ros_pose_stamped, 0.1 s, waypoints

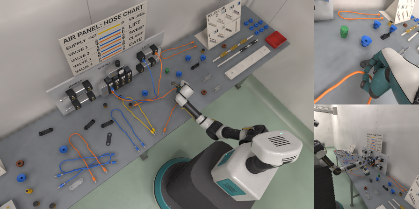R 560 -354 917, 23 8 -97, 33 -94 0, 0, tips 18 34 107, 19 50 109, 7 45 62, -10 43 56, -22 42 51. Base. Camera 263 446 2301, 21 -39 -90, -74 -66 11
pose: {position: {x: 0.5600, y: -0.3542, z: 0.9172}, orientation: {x: -0.978, y: -0.168, z: -0.119, w: 0.021}}
gripper: {position: 0.0000}
thumb: {thumb_x: 0.0176, thumb_y: 0.0343, thumb_z: 0.1068}
index: {index_x: 0.0191, index_y: 0.0502, index_z: 0.1087}
middle: {middle_x: 0.0069, middle_y: 0.0447, middle_z: 0.0624}
ring: {ring_x: -0.0099, ring_y: 0.0431, ring_z: 0.0559}
little: {little_x: -0.0218, little_y: 0.0417, little_z: 0.0509}
base: {forward: 0.0000, left: 0.0000, turn_left: 0.000}

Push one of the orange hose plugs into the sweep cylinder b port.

pose: {position: {x: 0.5494, y: -0.3726, z: 0.9463}, orientation: {x: -0.979, y: -0.161, z: -0.123, w: 0.021}}
gripper: {position: 0.0003}
thumb: {thumb_x: 0.0187, thumb_y: 0.0405, thumb_z: 0.1035}
index: {index_x: 0.0214, index_y: 0.0420, index_z: 0.1032}
middle: {middle_x: 0.0068, middle_y: 0.0447, middle_z: 0.0627}
ring: {ring_x: -0.0100, ring_y: 0.0427, ring_z: 0.0556}
little: {little_x: -0.0211, little_y: 0.0408, little_z: 0.0515}
base: {forward: -0.0006, left: 0.0000, turn_left: -0.001}
